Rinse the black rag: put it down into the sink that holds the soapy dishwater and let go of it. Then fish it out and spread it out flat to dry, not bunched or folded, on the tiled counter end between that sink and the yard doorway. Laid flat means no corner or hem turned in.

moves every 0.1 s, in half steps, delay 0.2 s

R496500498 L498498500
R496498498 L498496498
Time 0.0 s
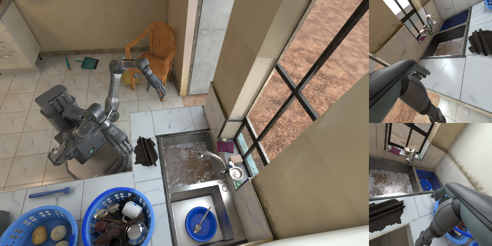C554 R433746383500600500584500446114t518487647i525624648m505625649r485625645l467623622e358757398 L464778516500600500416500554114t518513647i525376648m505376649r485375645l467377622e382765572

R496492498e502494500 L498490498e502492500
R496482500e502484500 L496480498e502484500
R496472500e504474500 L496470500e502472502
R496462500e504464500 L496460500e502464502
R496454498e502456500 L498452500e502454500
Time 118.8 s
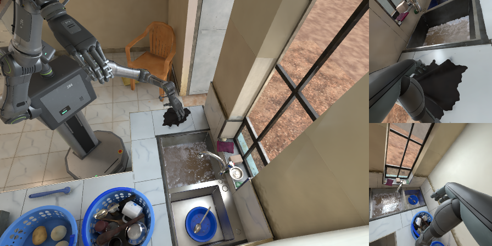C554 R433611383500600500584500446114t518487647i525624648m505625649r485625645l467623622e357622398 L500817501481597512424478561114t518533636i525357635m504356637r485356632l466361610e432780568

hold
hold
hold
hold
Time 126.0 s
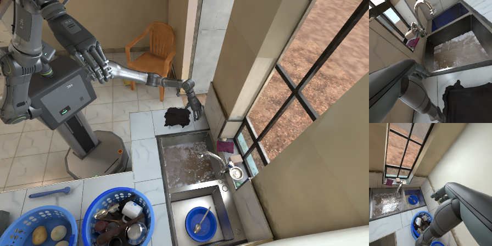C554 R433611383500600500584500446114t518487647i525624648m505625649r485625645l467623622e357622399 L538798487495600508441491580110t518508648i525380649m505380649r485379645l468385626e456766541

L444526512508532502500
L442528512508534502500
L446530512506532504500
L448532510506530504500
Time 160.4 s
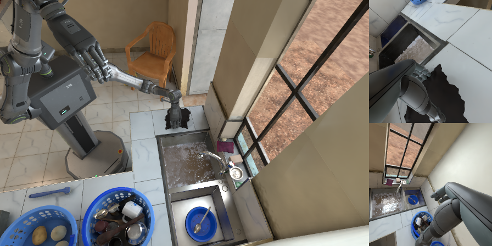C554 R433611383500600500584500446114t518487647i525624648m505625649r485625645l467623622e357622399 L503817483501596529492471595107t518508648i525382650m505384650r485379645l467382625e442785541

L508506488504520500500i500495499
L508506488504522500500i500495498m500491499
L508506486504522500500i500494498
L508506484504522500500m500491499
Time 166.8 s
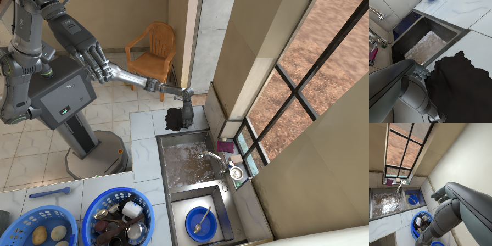C554 R433611383500600500584500446114t518487647i525624648m505625649r485625645l467623622e357622399 L526817487498597523486477596110t518508648i525380649m505380649r485379645l467382625e453774535

hold
hold
L496500500
L496502500
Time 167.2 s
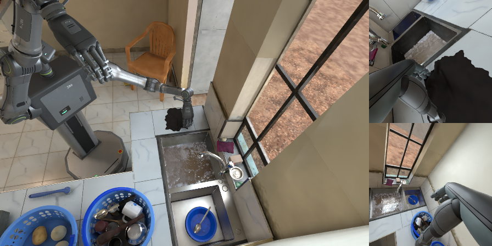C554 R433611383500600500584500446114t518487647i525624648m505625649r485625645l467623622e357622399 L526817487498597523486477596110t518508648i525380649m505380649r485379645l467382625e453774535

L496506500
L498508500
L496510500
Lm499499501
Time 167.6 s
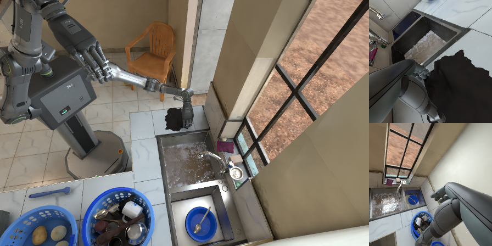C554 R433611383500600500584500446114t518487647i525624648m505625649r485625645l467623622e357622399 L526818487498597522486478596110t518508648i525380649m505381648r485379645l467382625e453774535

hold
hold
L500508502
L512508498504496502500m500497501
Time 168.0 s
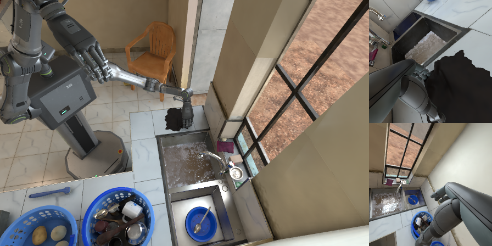C554 R433611383500600500584500446114t518487647i525624648m505625649r485625645l467623622e357622399 L526818487499598521486479597109t518508648i525381649m505382649r485379645l467382625e452775535

L524508494506492502500
L534508490506490502500
L536508490506490502500m498495501
L526508492506492502500m497494501
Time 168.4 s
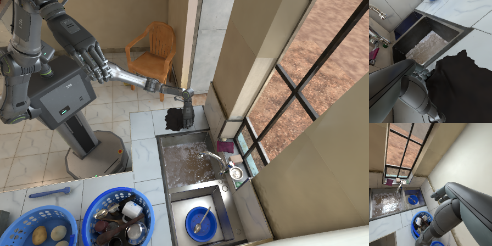C554 R433611383500600500584500446114t518487647i525624648m505625649r485625645l467623622e357622399 L528818486498598521485479597109t518508648i525381649m506383649r485379645l467382625e453774534

Lm497493501
Lm496492501
Lm496491500
Lm496490500
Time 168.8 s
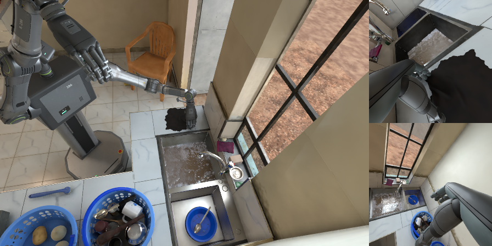C554 R433611383500600500584500446114t518487647i525624648m505625649r485625645l467623622e357622399 L532818484496598522482478596108t518508648i525381649m507384649r485379645l467382625e456771529

Lm496490500
Lm496490500
Lm496489500
L498492500502498500500
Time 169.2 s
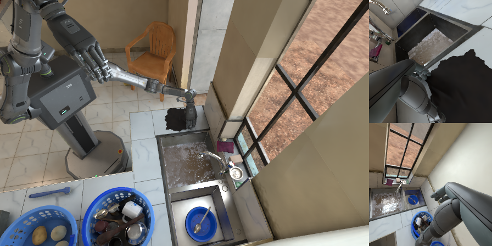C554 R433611383500600500584500446114t518487647i525624648m505625649r485625645l467623622e357622399 L532818485497598522482478596109t518508648i525381649m505383649r485379645l467382625e456771529

L500478500504498502500m496488499
L500456500m498490499
L500428498m500497499
L508406500500494498500m503506500
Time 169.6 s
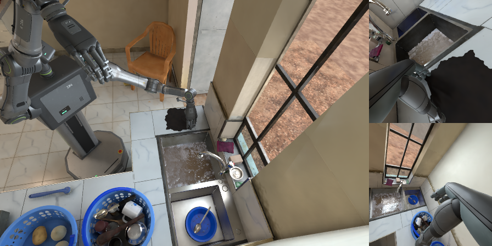C554 R433611383500600500584500446114t518487647i525624648m505625649r485625645l467623622e357622399 L532817485496597522481478596114t518508648i525381649m501373649r485379645l467382625e456771529

L524400500496486496500m503508500
L548410500492476494500m502507500
L566424500488470492500
L566442498488470492500
